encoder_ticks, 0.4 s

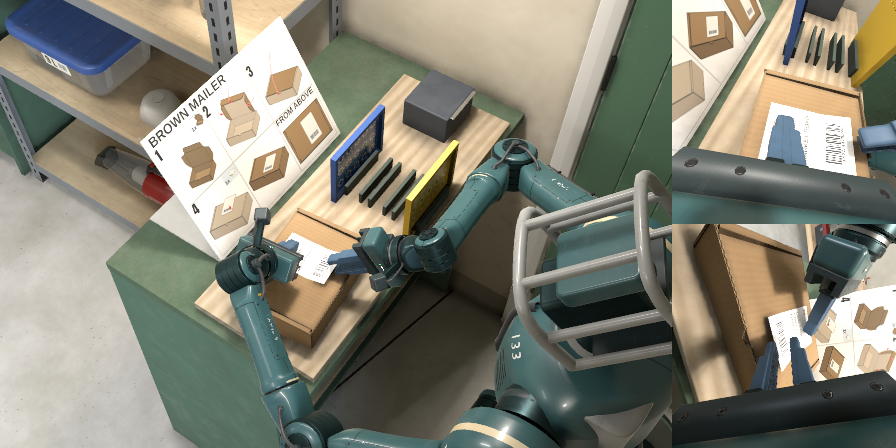R joints 73 28 -77 124 -154 85 -12, 490 -11 105, 79 25 -56, 56 6 82, 16. L joints 64 15 -41 68 -93 78 -48, 590 0 93, 8 -78 -62, -99 -10 0, 0. Torso joints 315. Base. Camera 4 696 1393, 34 -49 -81, -82 -57 0
2879,2370,1170,3457,301,3010,1912,16,2771,2224,1579,2820,986,2941,1504,0,315,0,0,2048

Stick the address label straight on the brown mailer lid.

2890,2482,1220,3487,451,2898,1787,16,2769,2222,1573,2810,981,2944,1501,0,314,0,0,2048
